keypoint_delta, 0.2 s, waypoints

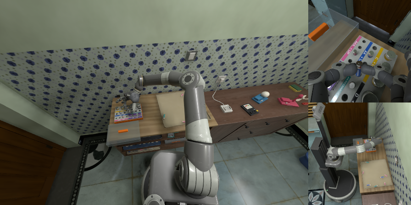R -235 711 496, -53 72 -45, -65 0 76, 6, tips 0 -17 158, 30 105 171, 0 13 161, -30 106 171. Base. Camera 1651, 0 78 63, 100 0 0

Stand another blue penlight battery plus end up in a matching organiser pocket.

R500519502492497503501496494t500503498i500509494m500498499r500509495 B500500500
